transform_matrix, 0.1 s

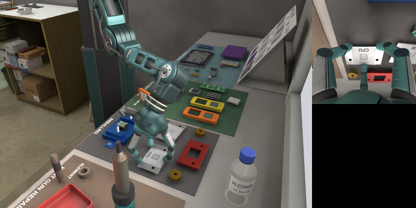R 461 227 21, 0 0 -100, -57 82 0, 71, tips 0 -42 152, 37 22 152, -40 23 152. Base. Camera 982 251 518, -85 -2 -53, -2 100 0
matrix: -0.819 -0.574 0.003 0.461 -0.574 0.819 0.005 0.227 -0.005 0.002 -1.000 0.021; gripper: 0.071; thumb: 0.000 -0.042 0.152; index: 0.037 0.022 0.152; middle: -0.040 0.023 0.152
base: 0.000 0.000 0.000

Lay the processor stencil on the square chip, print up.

matrix: -0.818 -0.576 0.000 0.461 -0.576 0.818 0.005 0.227 -0.003 0.004 -1.000 0.032; gripper: 0.056; thumb: 0.000 -0.039 0.152; index: 0.032 0.019 0.152; middle: -0.032 0.018 0.152
